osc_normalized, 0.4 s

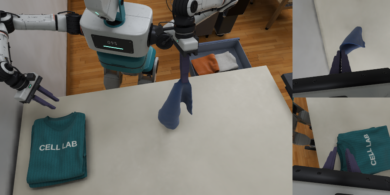R 460 -220 991, 0 42 -91, 100 0 0, 30. L 342 359 1210, 43 18 -89, -81 -35 -47, 3. Base. Camera 780 319 1871, -44 -11 -89, -21 98 -2

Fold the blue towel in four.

[0.016, 0.031, -0.002, -0.001, 0.001, 0.015, 0.53, 0.099, -0.106, 0.001, 0.000, -0.002, -0.075, 1.00, 0.000, 0.000, 0.087]
